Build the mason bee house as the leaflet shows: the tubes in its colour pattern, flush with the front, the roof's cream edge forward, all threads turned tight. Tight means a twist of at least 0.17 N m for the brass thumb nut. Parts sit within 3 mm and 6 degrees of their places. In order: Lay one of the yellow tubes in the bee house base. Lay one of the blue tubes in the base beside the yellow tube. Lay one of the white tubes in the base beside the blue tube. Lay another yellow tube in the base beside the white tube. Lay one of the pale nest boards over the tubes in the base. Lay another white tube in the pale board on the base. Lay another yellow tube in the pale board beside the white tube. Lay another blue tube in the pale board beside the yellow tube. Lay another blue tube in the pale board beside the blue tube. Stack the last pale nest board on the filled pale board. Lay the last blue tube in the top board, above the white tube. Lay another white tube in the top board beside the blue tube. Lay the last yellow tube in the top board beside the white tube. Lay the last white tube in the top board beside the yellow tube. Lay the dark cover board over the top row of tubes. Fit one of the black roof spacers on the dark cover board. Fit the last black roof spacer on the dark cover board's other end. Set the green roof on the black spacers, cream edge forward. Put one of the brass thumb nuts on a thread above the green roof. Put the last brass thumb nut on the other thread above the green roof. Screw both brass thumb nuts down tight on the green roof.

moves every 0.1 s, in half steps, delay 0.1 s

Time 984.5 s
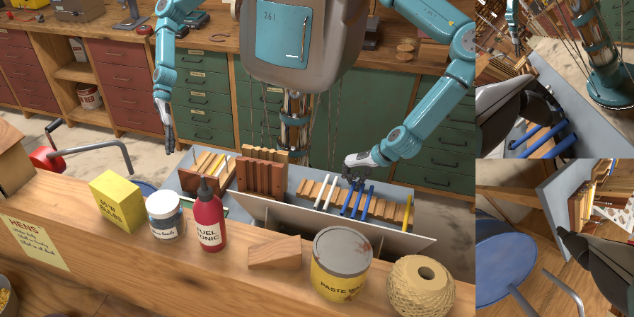C540 R413696510430560462565531430028t555604574i527643597m504650606e433618603 L580707454500600500589500455000t515465624i516444625m507457571e640606464

L500476500m500500497
L498452500m500500497
L496424501
L491404505m500500497
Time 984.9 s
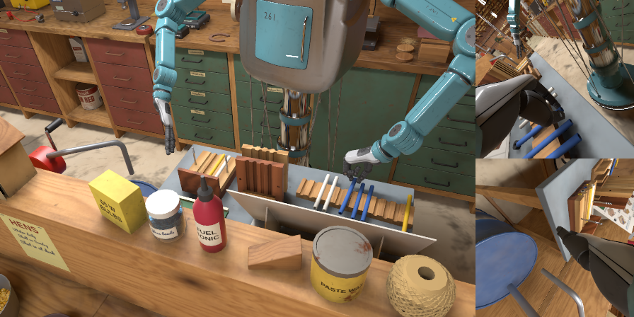C540 R413696510430560462565531430028t555604574i527643597m504650606e433618603 L580700454500600500589500455000t515465624i517444625m507457568e643599464

L481394507
L468396511
L455402517m500499497
L439410522502498500500
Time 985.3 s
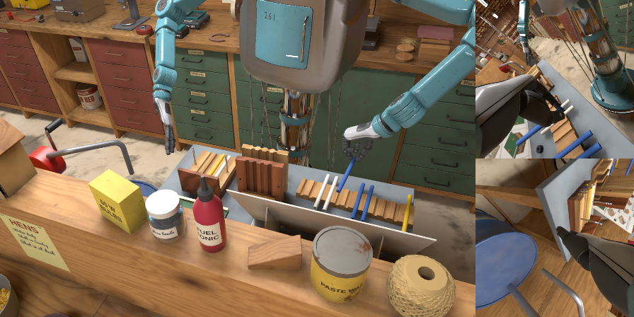C540 R413696510430560462565531430028t555604574i527643597m504650606e433618603 L575678456500600499589499455000t515465624i517444625m507456565e647587464

L425424526
L414440530
L405456533502498500500e457544468
L399470536e440554461
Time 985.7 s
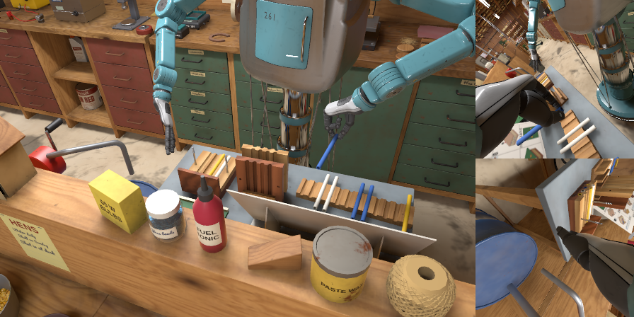C540 R413696510430560462565531430028t555604574i527643597m504650606e433618603 L558663461500600500590500456000t515465624i517444625m507455563e642591460

L394482537502498500500
L394492537
L394498537502498500500
L394502537t503487496
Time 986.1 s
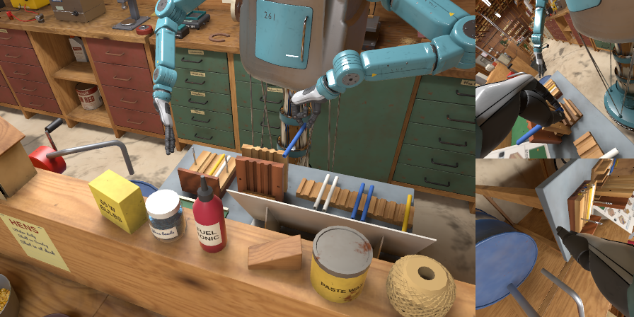C540 R413696510430560462565531430028t555604574i527643597m504650606e433618603 L536659469501600501590500457000t515465624i517444625m507455563e624606453

L394502539
L394502539500498500500
L394502537
L394504537502498500500
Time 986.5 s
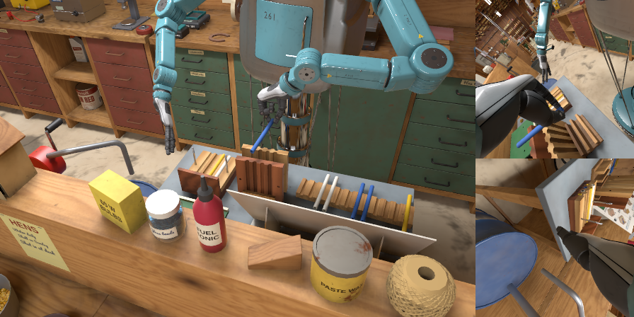C540 R413696510430560462565531430028t555604574i527643597m504650606e433618603 L513660477501600502591499458000t516465624i517443625m507455563e600616451

L394508537
L396516537500498502500
L401530536500498502500
L409548531
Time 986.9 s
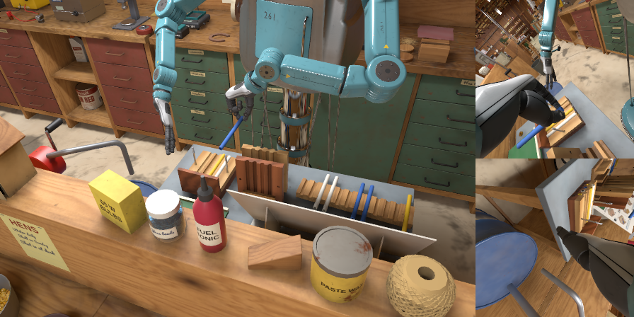C540 R413696510430560462565531430028t555604574i527643597m504650606e433618603 L490663485502600503591500459000t516465624i517443625m507455563e577622455

L425570526
L444586519500498502500e451524540
L465596512
L483592505
